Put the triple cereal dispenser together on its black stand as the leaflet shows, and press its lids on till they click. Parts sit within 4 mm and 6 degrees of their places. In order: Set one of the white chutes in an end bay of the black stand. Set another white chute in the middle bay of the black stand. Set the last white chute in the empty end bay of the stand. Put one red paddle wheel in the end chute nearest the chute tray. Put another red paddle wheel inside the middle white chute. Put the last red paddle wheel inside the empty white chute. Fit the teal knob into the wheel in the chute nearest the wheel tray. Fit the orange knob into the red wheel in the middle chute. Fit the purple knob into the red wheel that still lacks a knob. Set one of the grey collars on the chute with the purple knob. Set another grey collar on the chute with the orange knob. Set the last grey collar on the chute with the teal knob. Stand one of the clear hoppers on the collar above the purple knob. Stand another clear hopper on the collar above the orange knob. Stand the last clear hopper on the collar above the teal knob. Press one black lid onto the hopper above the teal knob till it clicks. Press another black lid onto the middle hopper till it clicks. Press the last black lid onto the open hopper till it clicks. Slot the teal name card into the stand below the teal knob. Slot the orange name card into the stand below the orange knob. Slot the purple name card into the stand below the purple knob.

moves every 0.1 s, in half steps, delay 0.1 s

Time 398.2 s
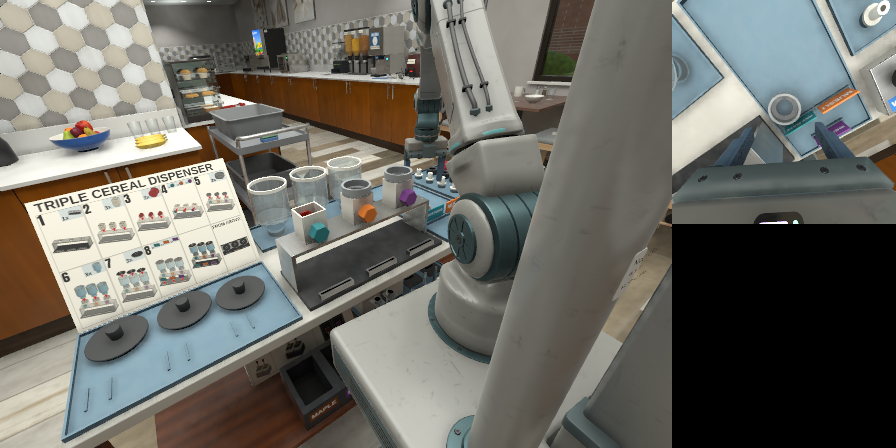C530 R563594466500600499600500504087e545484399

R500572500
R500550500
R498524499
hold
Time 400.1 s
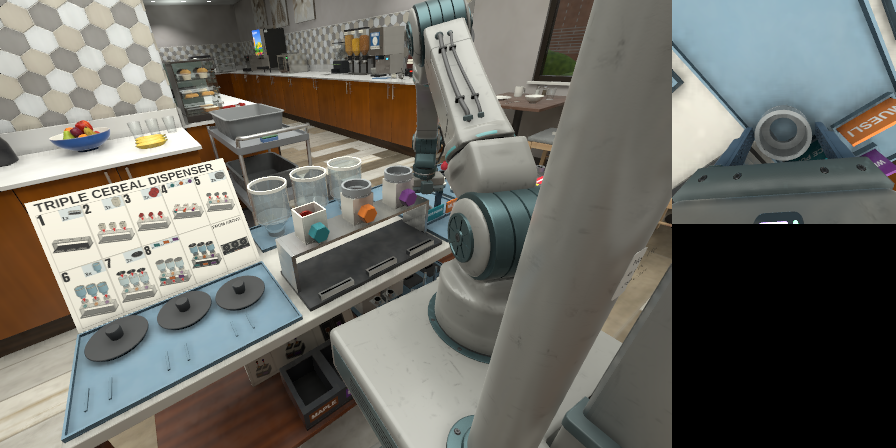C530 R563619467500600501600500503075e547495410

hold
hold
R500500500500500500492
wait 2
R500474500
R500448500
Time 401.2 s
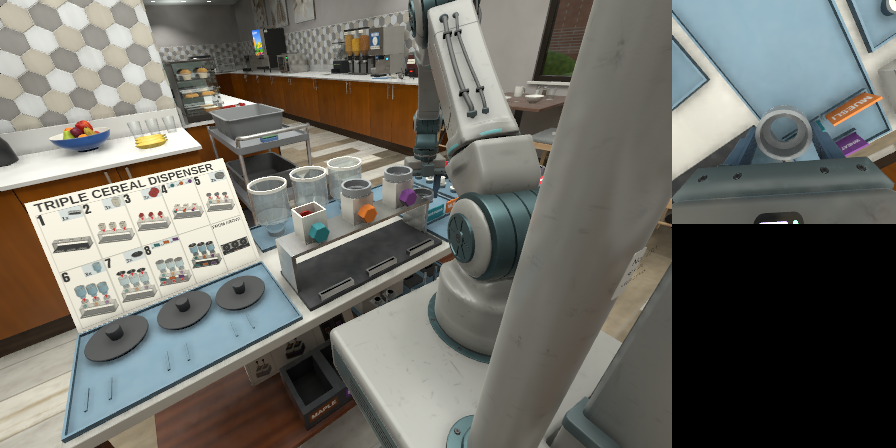C530 R563603466500600501600500504072e546488403

R492402494500494500500
R488404492500494500500
R485404489498492499500
R479404484498488499500
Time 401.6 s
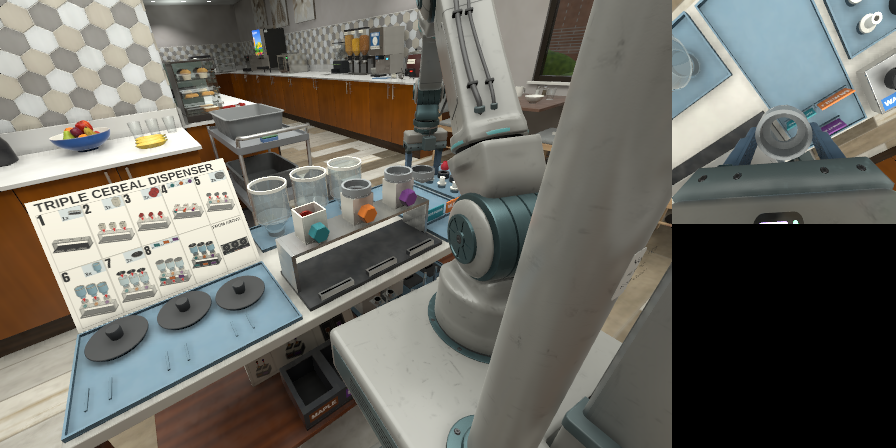C530 R561583465500600501600500508072e545479393

R466404474500480500500
R452408461500472500500
R432430446500462500500
R418458437498454499500
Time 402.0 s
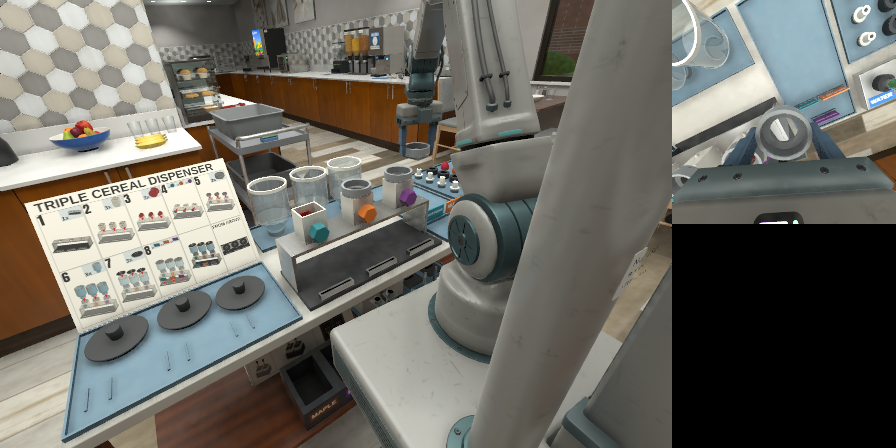C530 R553564459500600501597500523072e545471381

R406482430498450499500
R405494427498448499500
R404498425500446500500
R405500427499446502500
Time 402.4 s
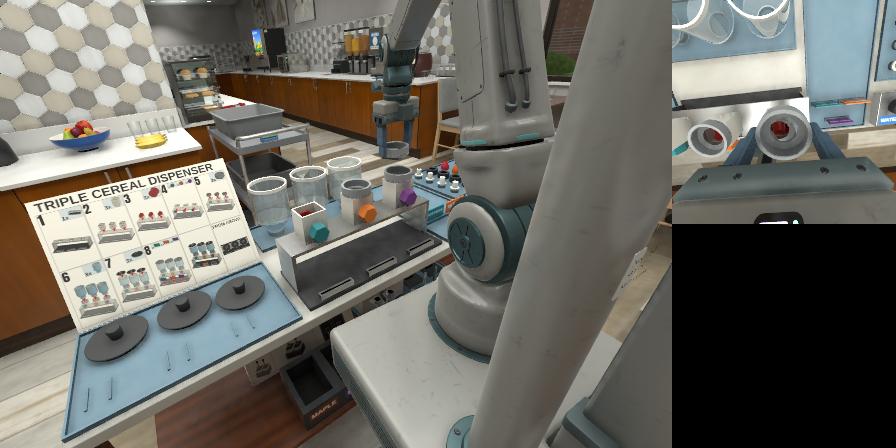C530 R535561445501600501583499556072e543465367

R405500427499446502500
R404500425497446501500
R404498425500446500500
R406498425500448500500
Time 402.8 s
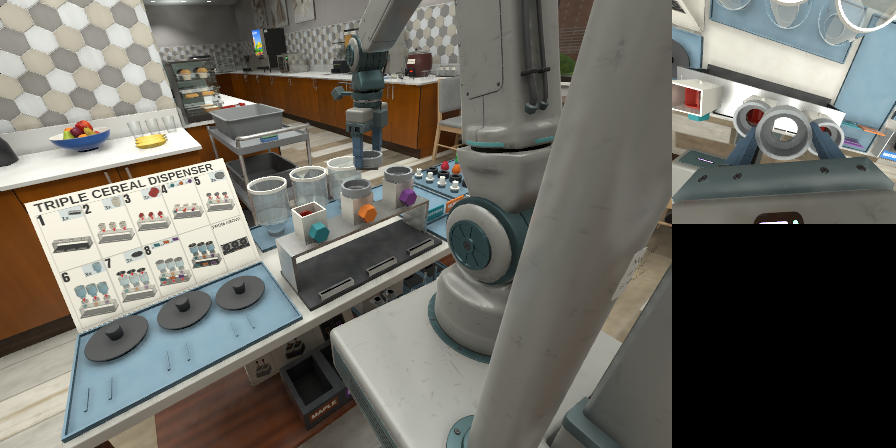C530 R515561430500600500556500583072e542462358

R405500427500448500500
R404502426498446499500
R404504425498446499500
R408508426499448502500
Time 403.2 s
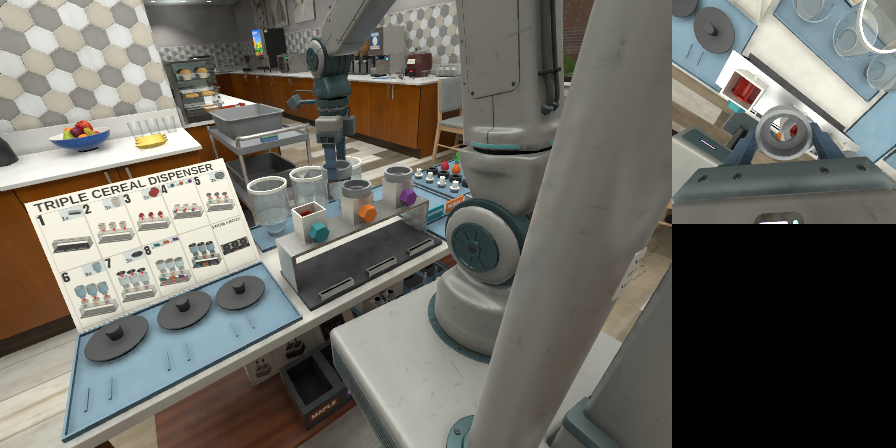C530 R496561415501600500522499598072e541461352

R421520436499456502500
R437532450499464502500
R462538472500478500500
R485536489
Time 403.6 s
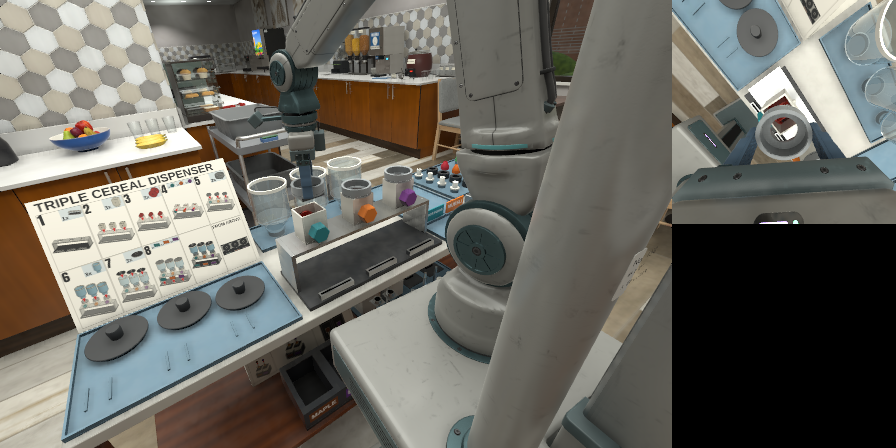C530 R481566404500600500493500600072e537462352

R498522499
hold
R500500500
hold
hold
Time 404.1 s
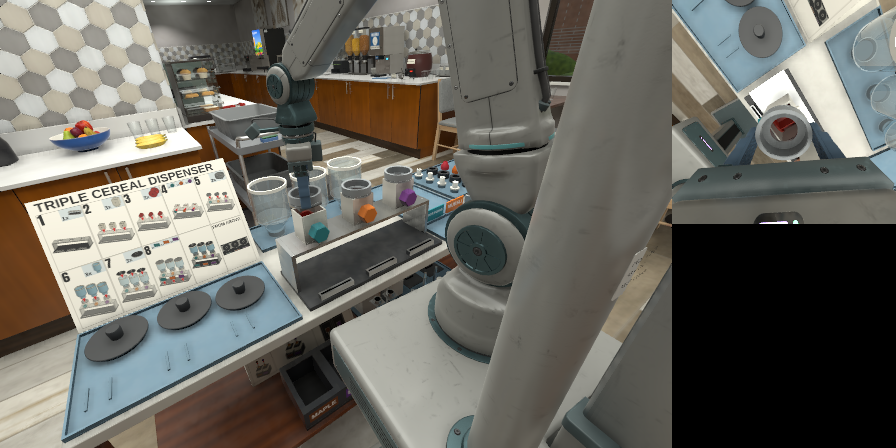C530 R480570403500600500491500600072e534463354

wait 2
R503512503499500502500
R506522505499502502500
R505530504
R501528503
R500520500
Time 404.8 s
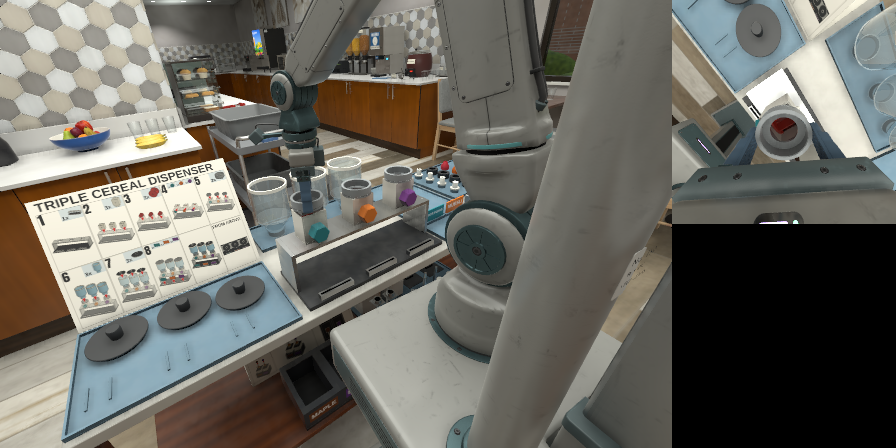C530 R481573404499600500492500600072e534463356

hold
hold
R500502500500500500515
R500500500
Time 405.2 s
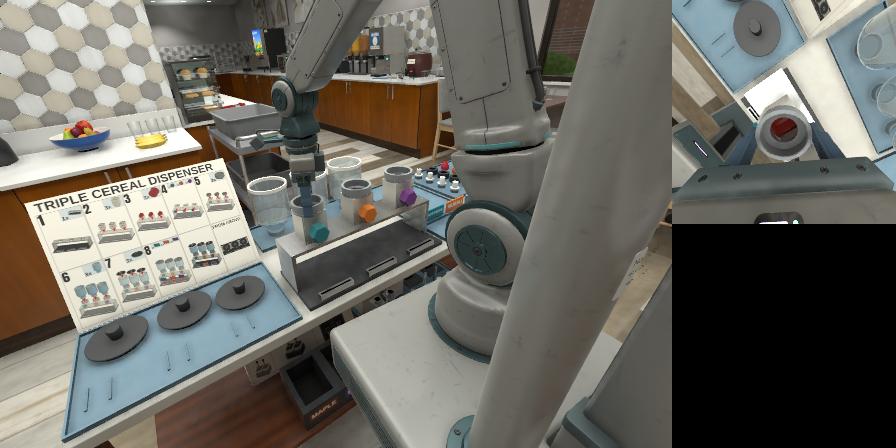C530 R481575404499600500492500600072e533464357

hold
hold
hold
hold
R502478501
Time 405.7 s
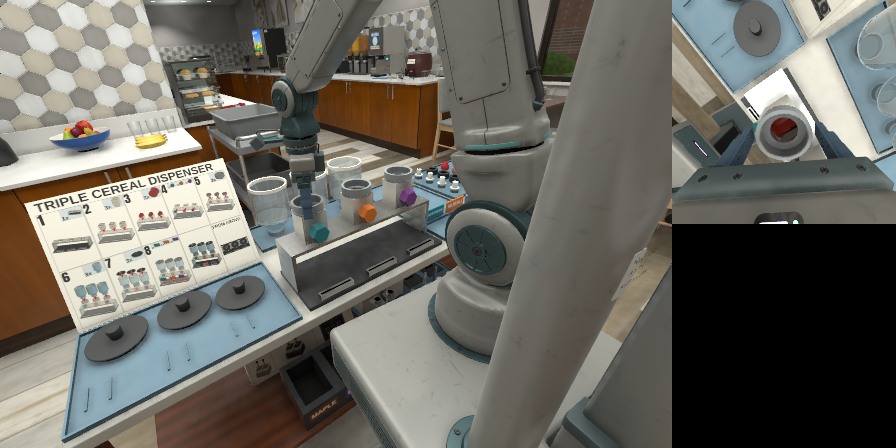C530 R481575404499600500492500600087e533464357

R502458501
R504454506499502502500
R506466516500506500500
R515478544500514500500
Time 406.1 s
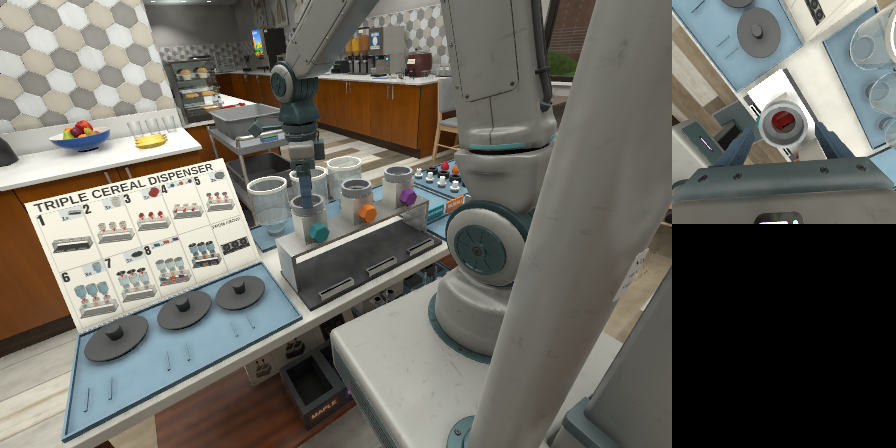C530 R482568404499600500493500600087e535463354

R525488572500524500460
R535496594498530499460
R538502607498534499460
R539504609500536500461
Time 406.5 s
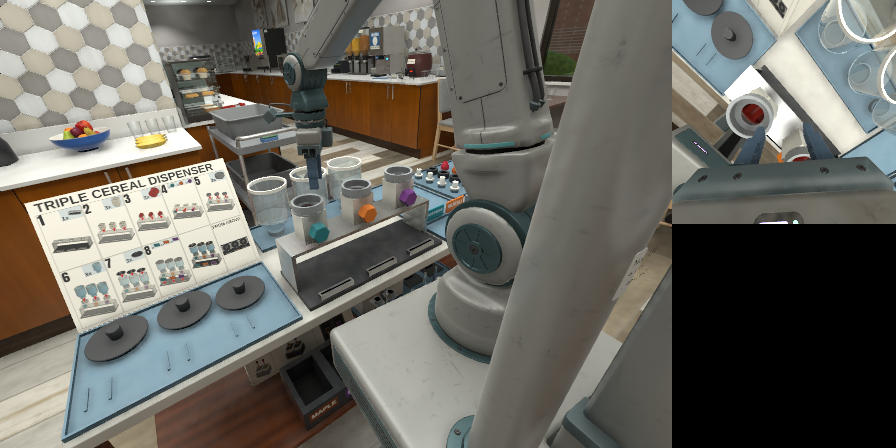C530 R487566419499600499510501600047e535464359

R541504610502536501500
R539506609501536498500e480526559
R541506610501536498500e479530561
R537508608500536500500
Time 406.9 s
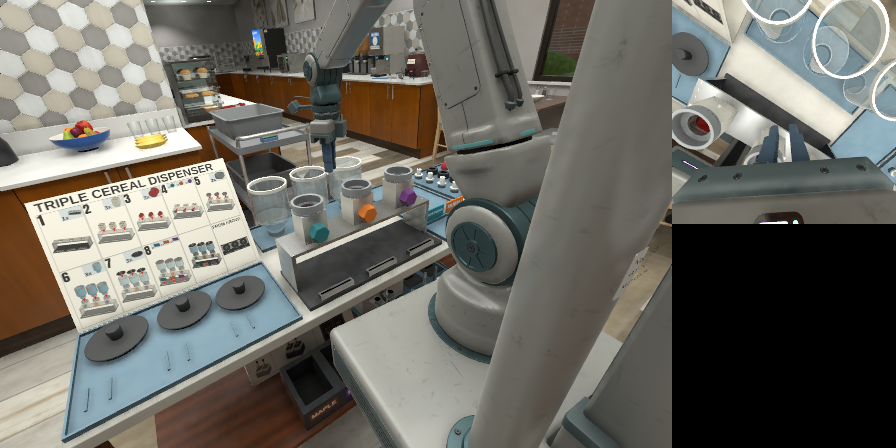C530 R495567441500600500535501594015e532468371

R540506607502536501500
R541506610500536500500
R539508609500536500500
R539510609500536500500
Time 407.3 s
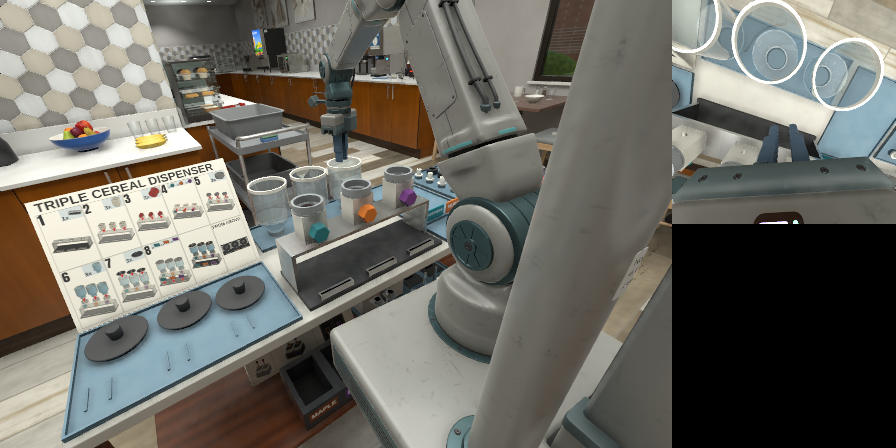C530 R503568463500600499557501582015e529476385

R540512607503536499500
R539512605503536499500
R537516600500534500500
R533522589500530500500
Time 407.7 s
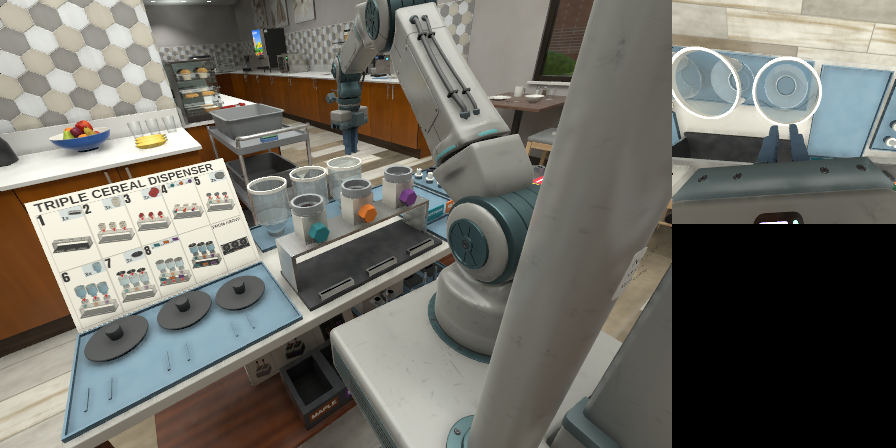C530 R511570485500600500576500565015e528489400

R528528574500524500500
R517530545502514501500
R506528520502506501500
R500516504
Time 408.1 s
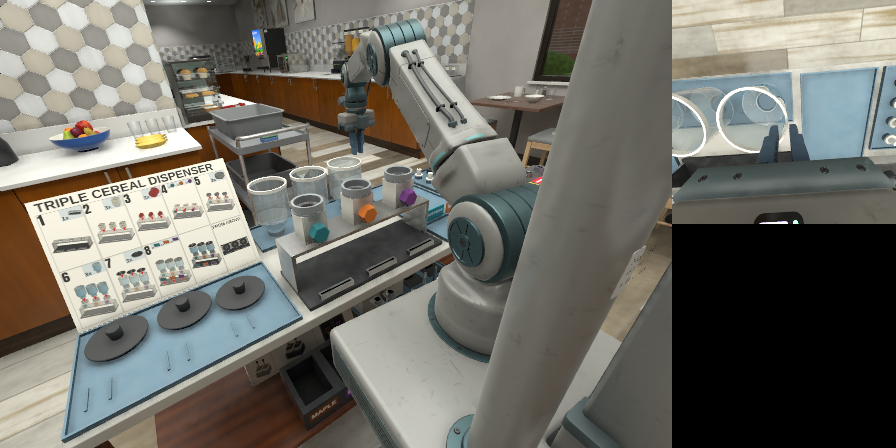C530 R515576498500600500584500554015e529503412

R499506502
hold
hold
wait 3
R501510503
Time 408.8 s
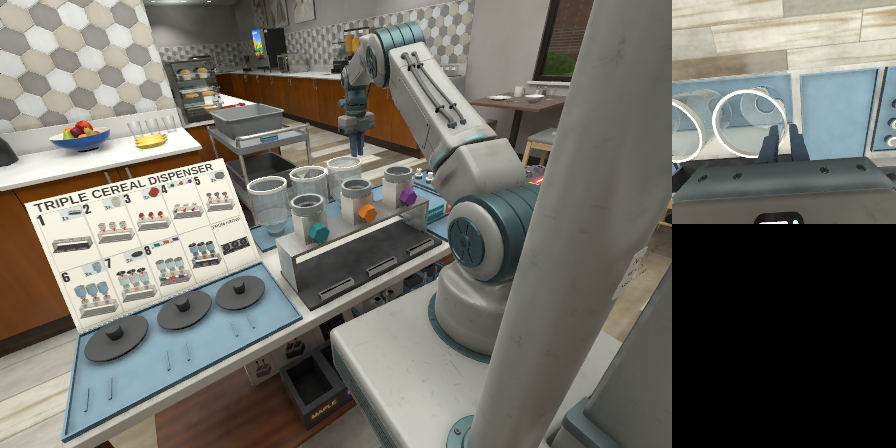C530 R515577498500600500585500553015e529504413

R501524507
R501538507
R501546503
R500540500
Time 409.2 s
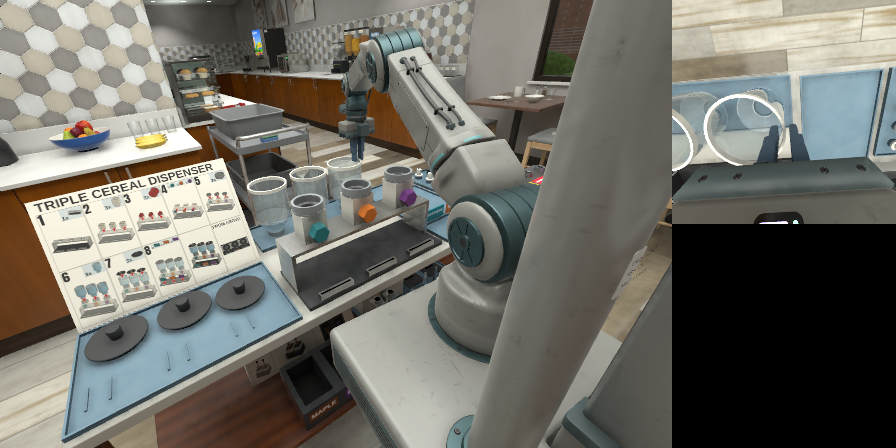C530 R515582499500600500585500553015e529506414

R500530500
R500516500
hold
hold
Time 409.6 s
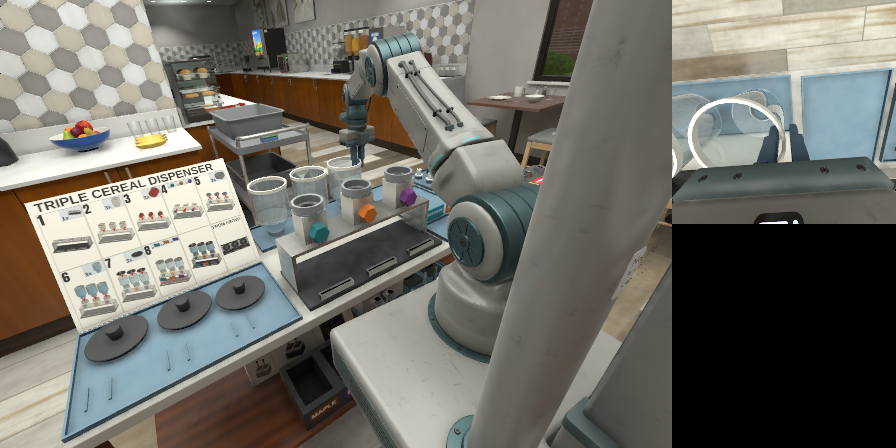C530 R515588499500600500585500553015e529508415

R500498500501500498485
hold
hold
hold
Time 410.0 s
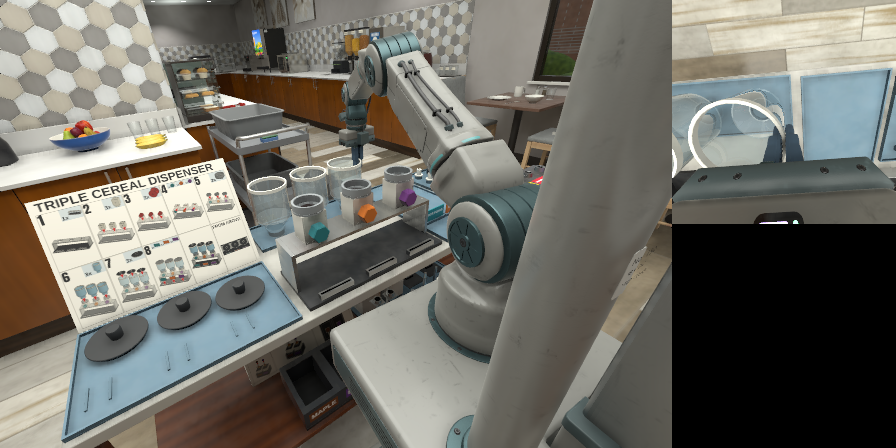C530 R515588499501600500585499553004e528508415

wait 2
R500478500
R500452500
R500424500
R501410498
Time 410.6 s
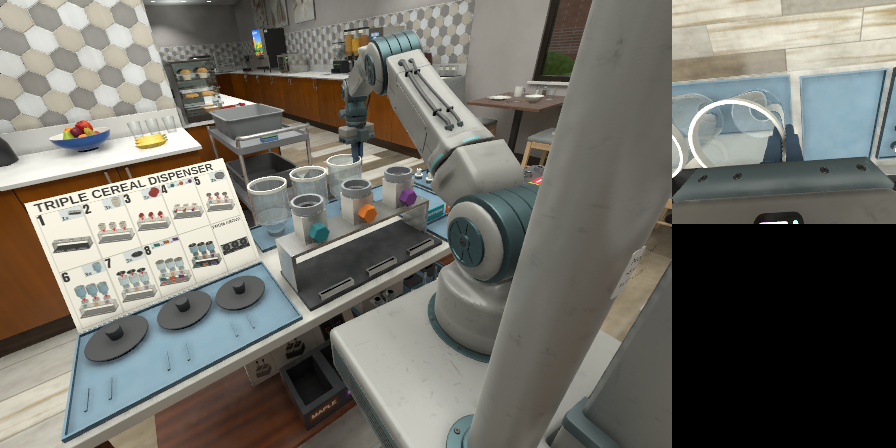C530 R515584499501600500585499553004e529507414

R503406497
R504406495499500502500
R505406494
R507406490
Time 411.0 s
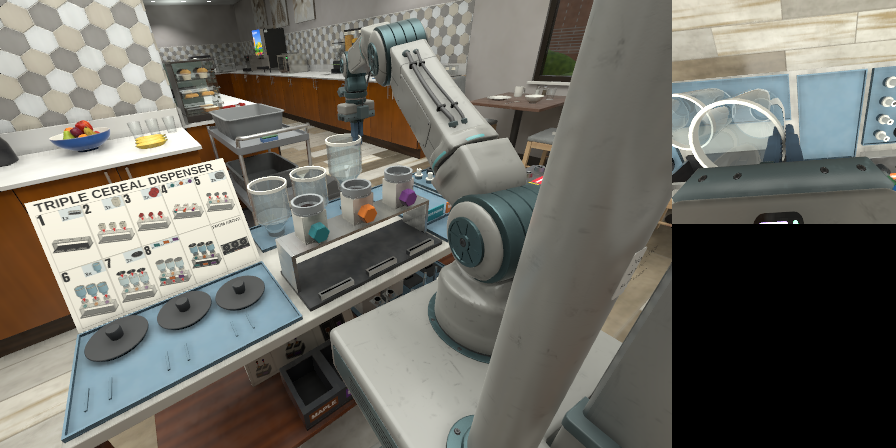C530 R516566498501600500585499553004e530502412

R510404483
R518402475
R529416460
R540434444
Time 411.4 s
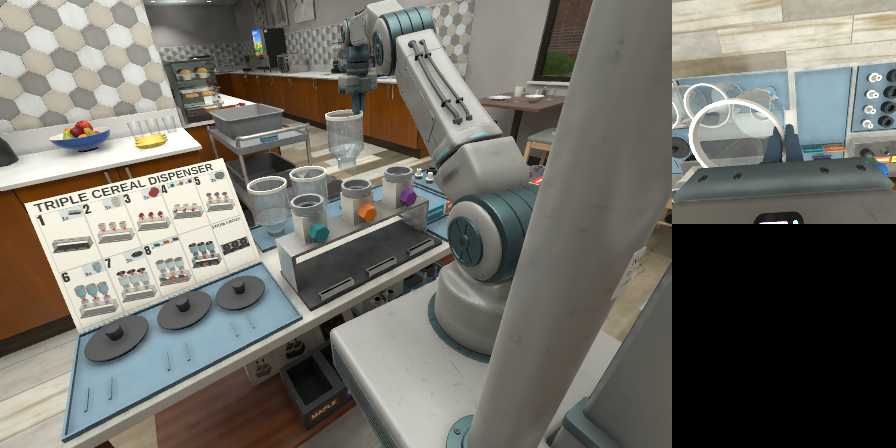C530 R518547495500600500585500553004e532498409

R549450425
R555460415
R560468410
R562472409
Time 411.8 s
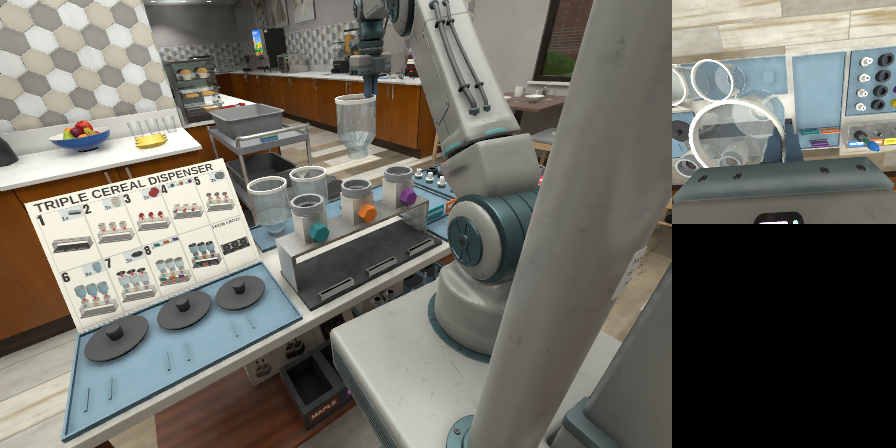C530 R527536482500600501585500553004e537481394

R561474407
R561476407
R560480409
R558484414
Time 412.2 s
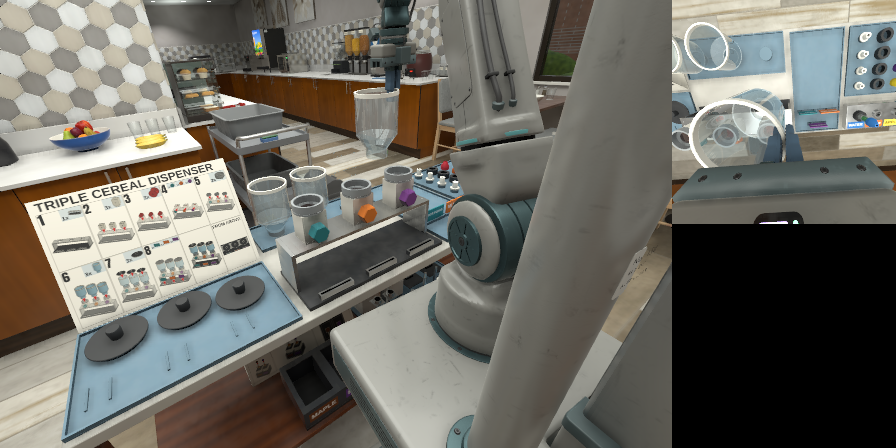C530 R538532465500600501585500553004e543468375

R547494429
R533504447
R517516472
R506522492
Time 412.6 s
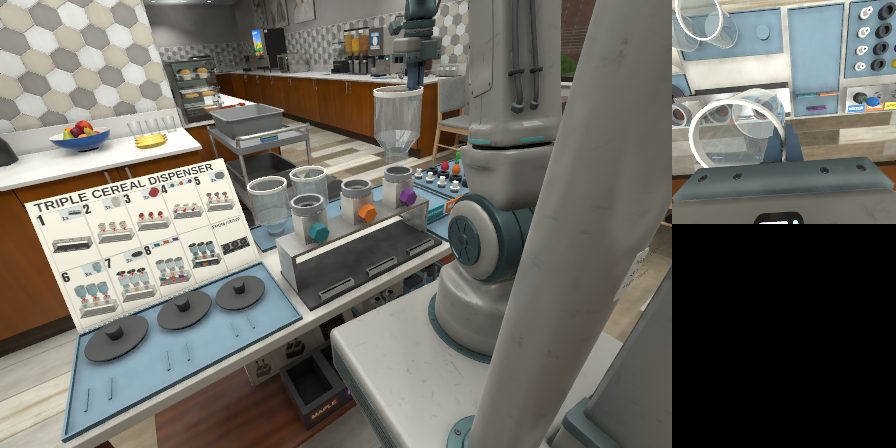C530 R549530448500600500585500553004e548463361

R502516501
hold
hold
hold
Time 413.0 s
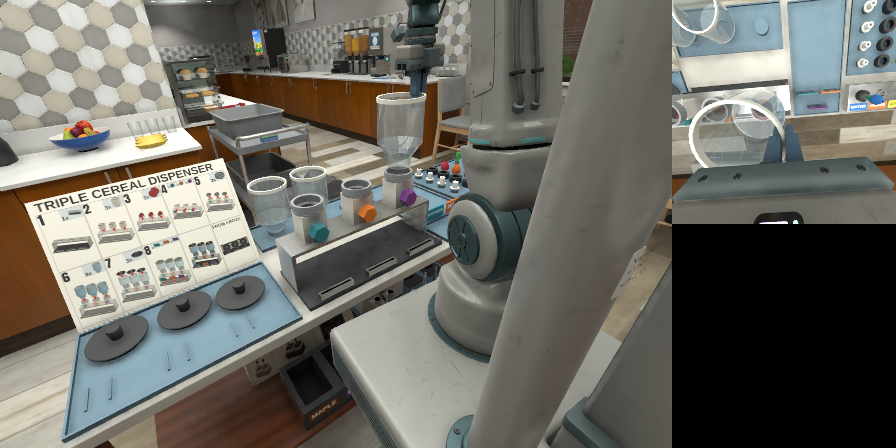C530 R550533447500600500585500553004e548463360

hold
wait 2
R497508497499500502500
R496518494
R498526495499500502500
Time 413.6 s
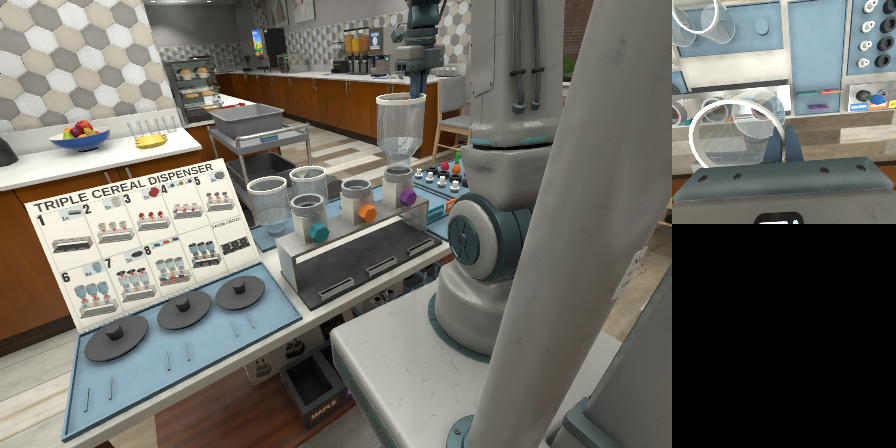C530 R550534447499600500585501553004e548463360

R499526497
R500526500
R500522500
R500512500
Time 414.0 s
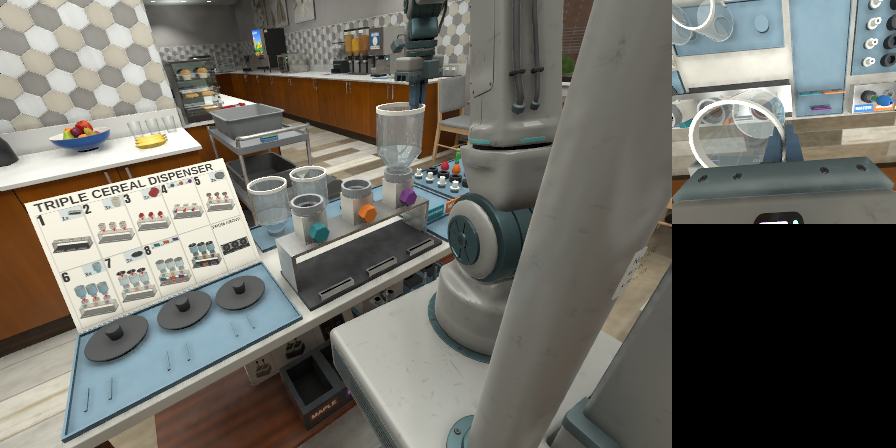C530 R550540446499600500585501553004e548463361

hold
hold
R500500500500500500512
hold
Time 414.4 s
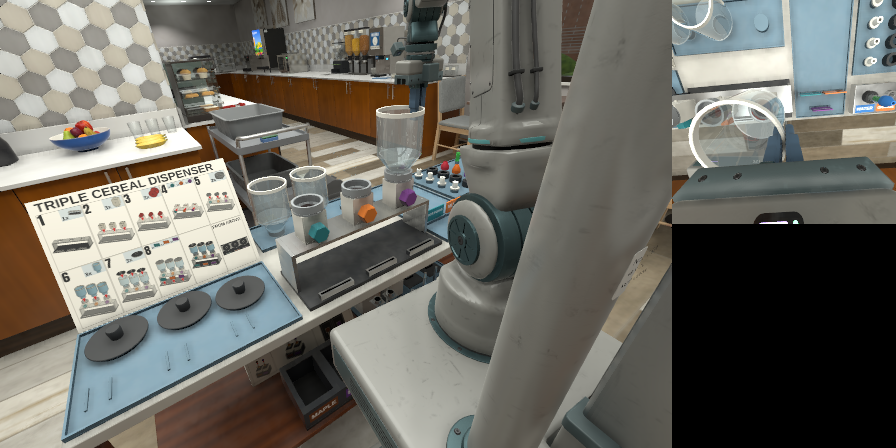C530 R550541446499600500585501553007e548463361

hold
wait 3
R500476500
R498454499
R495438502
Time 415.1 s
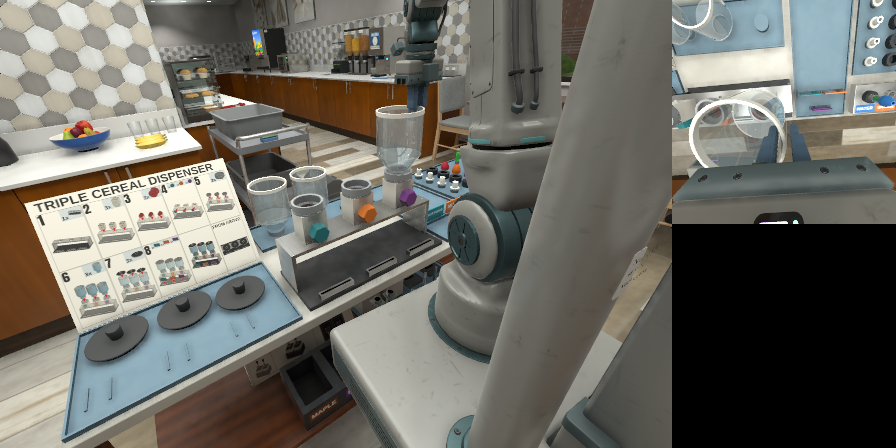C530 R550540446499600500585501553016e548463361

R489442506
R464454521
R439468534500500500497
R414480545
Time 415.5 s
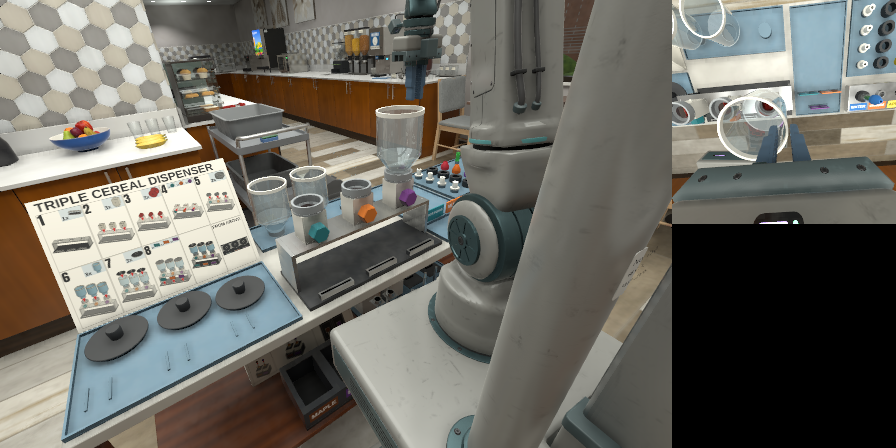C530 R547528448499600500585501553016e548463361

R405488552
R401492555
R399498556
R399502554
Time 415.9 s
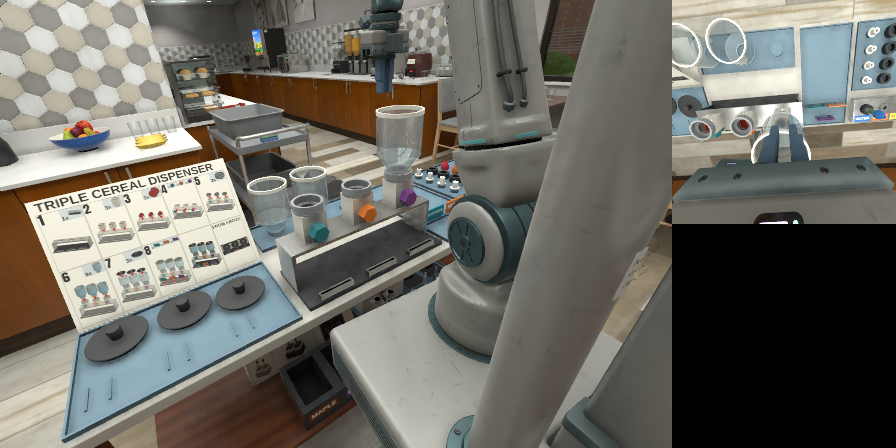C530 R529525458499600500585501553013e541467372

R401508555500500500500
R404522554
R407538551
R416556546
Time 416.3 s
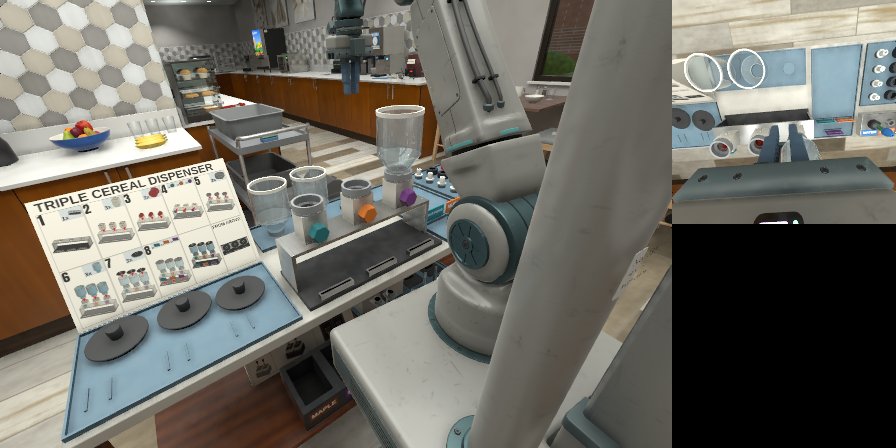C530 R509526469500600500585500553013e532476386

R427568540
R442578531e461542533
R456580524
R469584517
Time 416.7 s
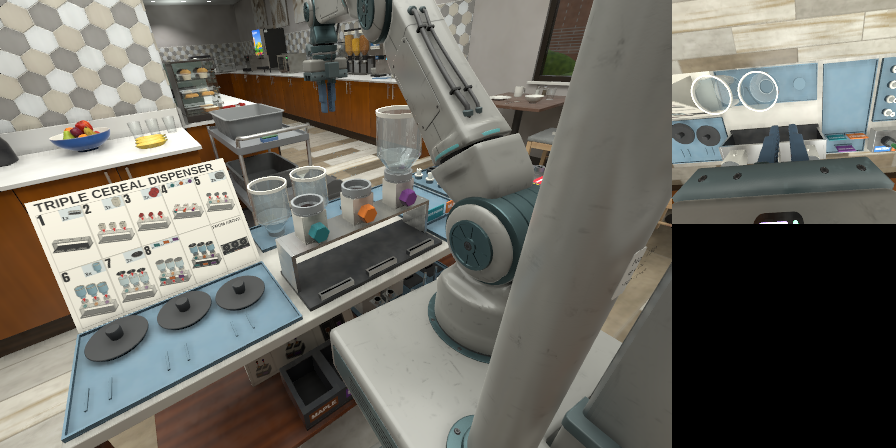C530 R495537477500600499585500553013e523486396

R476586514
R480590511
R485590509
R491590505
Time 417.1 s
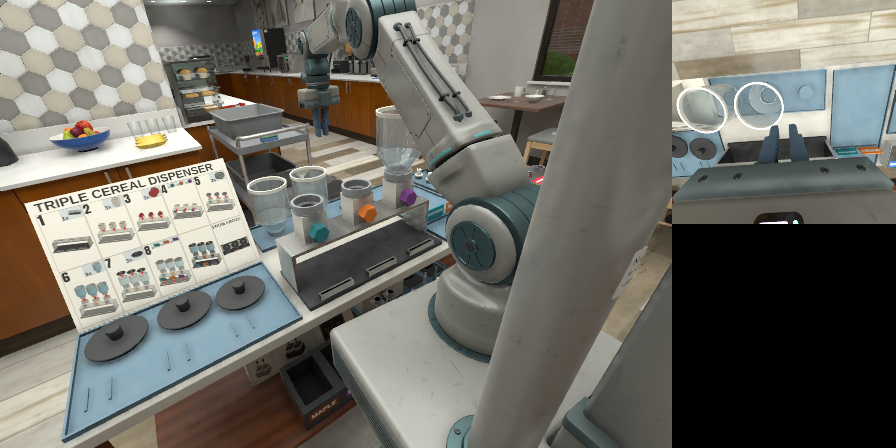C530 R488556481500600500585500553013e519492399

R497586503
R498568499
R500548500
R500524500
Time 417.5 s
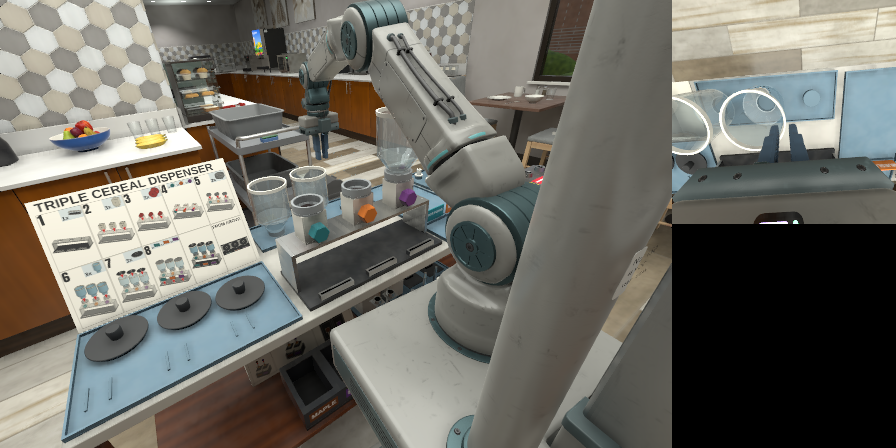C530 R487572481500600500585500553013e517495402

hold
hold
hold
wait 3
R502514501
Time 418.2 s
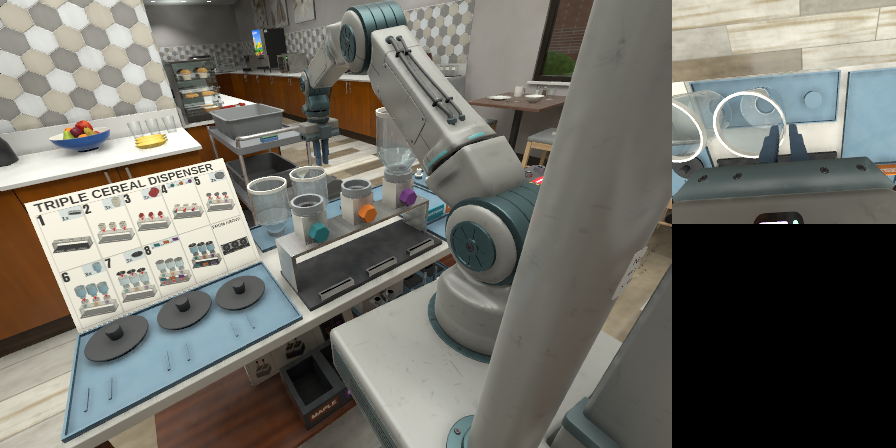C530 R487576481500600500585500553013e517496402

R502528501
R501544503
R499546502501500498500
R500540500
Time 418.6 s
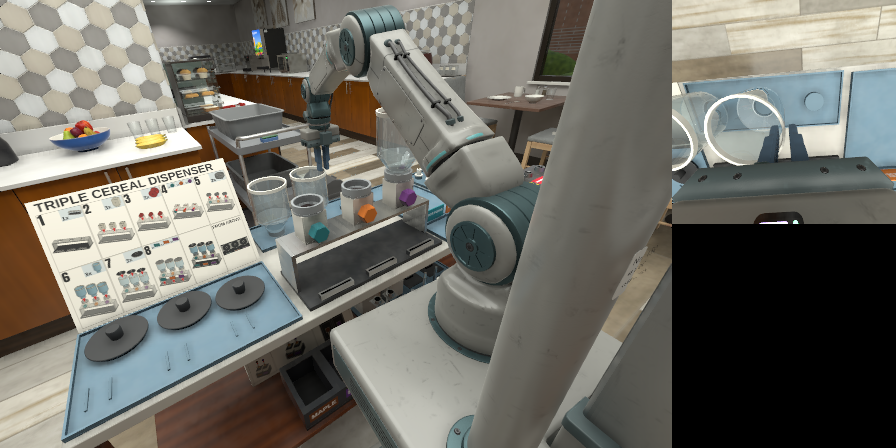C530 R487583482500600500585500553013e517498403

R500528500
R502514501
hold
hold
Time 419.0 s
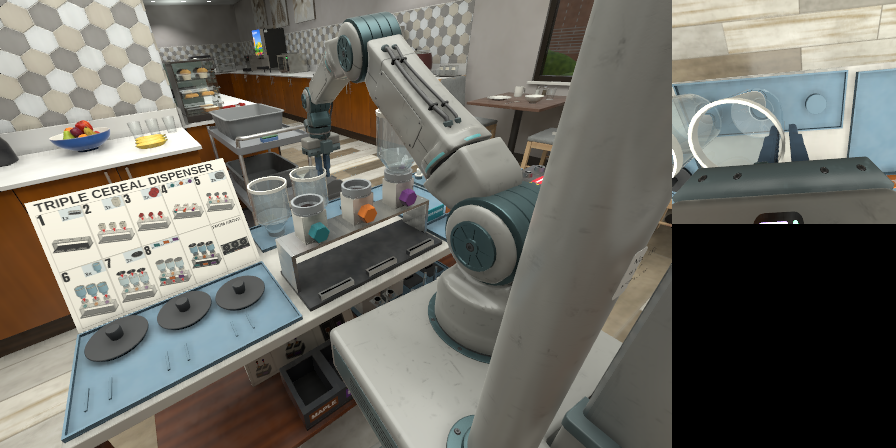C530 R487588482501600500585499553013e516500405

R500500500500500500486
R500500500
hold
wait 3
R500476500
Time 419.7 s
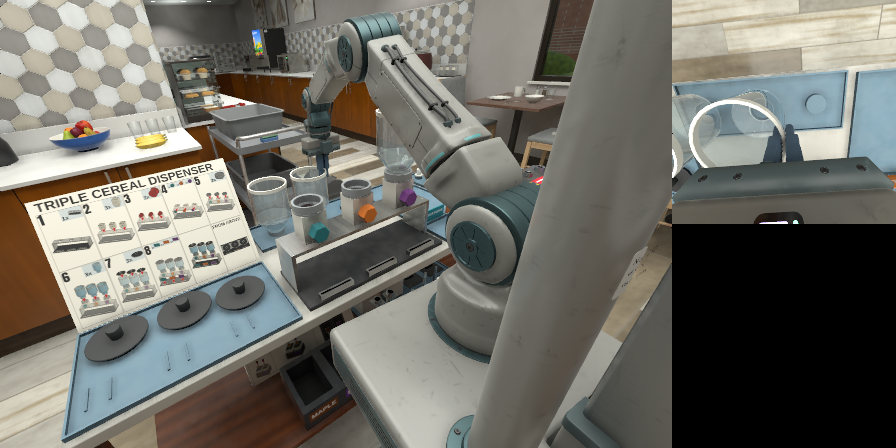C530 R487588482500600500585499553004e516500405

R500452500
R501424498
R501410498
R502404496
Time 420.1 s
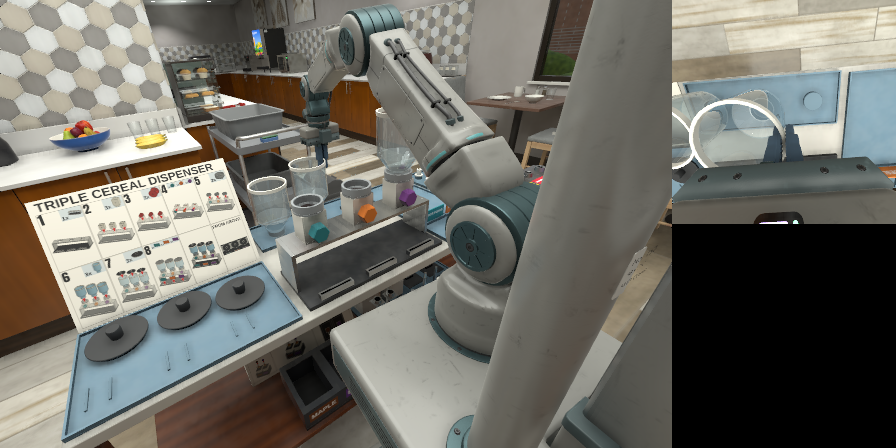C530 R487577482501600501584499553004e517497403

R503404497
R505408494
R507406490
R511402481
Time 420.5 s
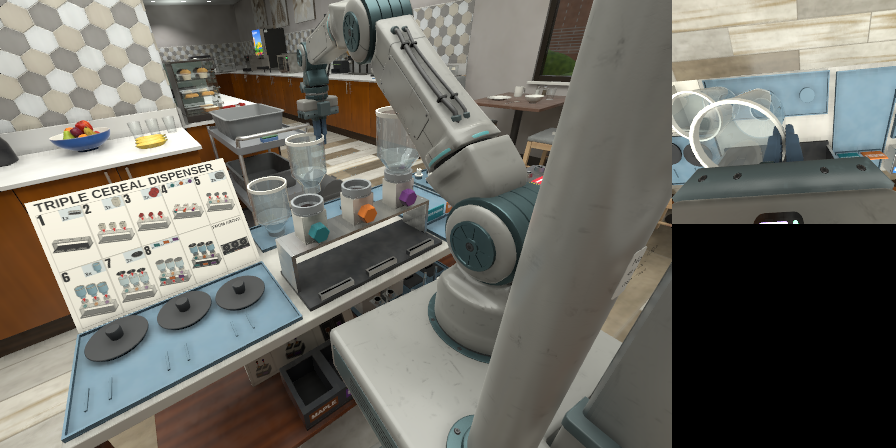C530 R488558481501600500585499553004e519492400

R519398471
R530414457
R539436441
R548454423
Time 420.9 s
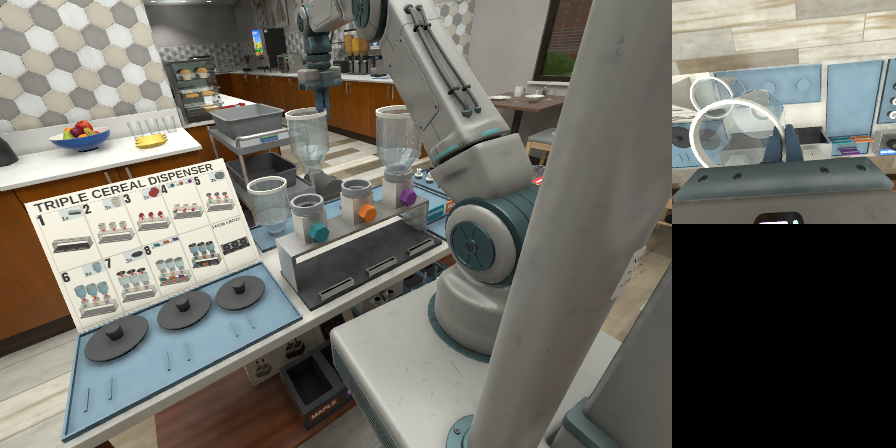C530 R492540474501600501585499553004e522485393

R554460413
R559466408
R561470407
R559476406
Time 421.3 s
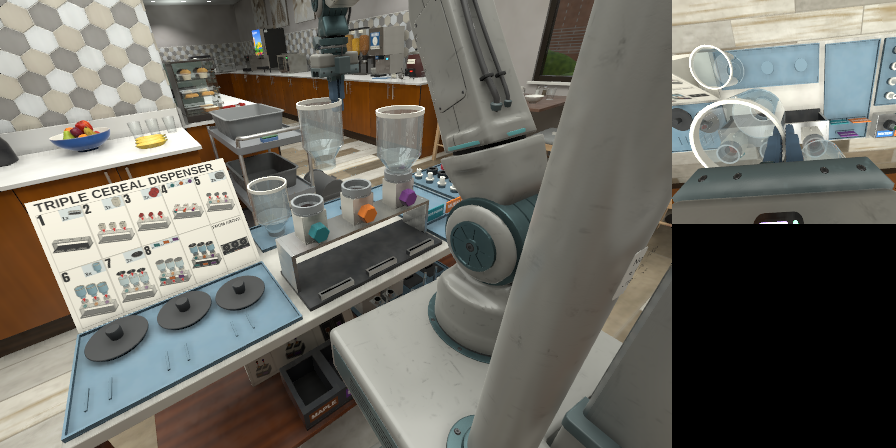C530 R503533456500600501585499553004e531471376

R559476406
R559480406
R557484411
R548494427
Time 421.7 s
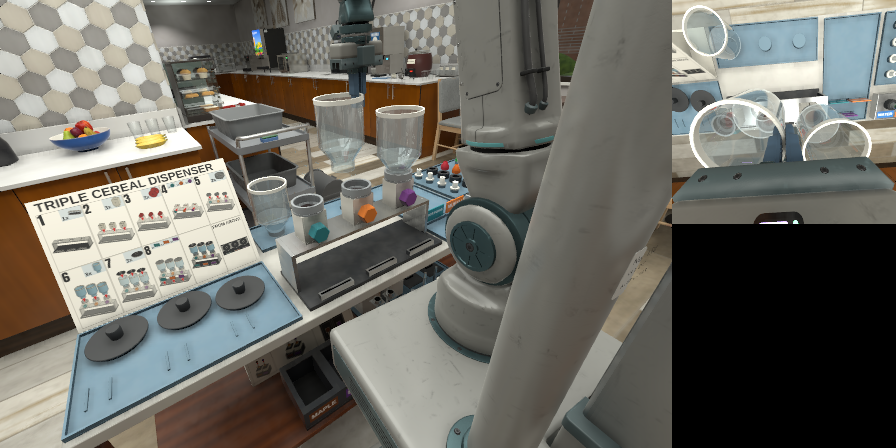C530 R515529437500600501585499553004e541462357

R534504447
R518516473
R506522492
R500516500
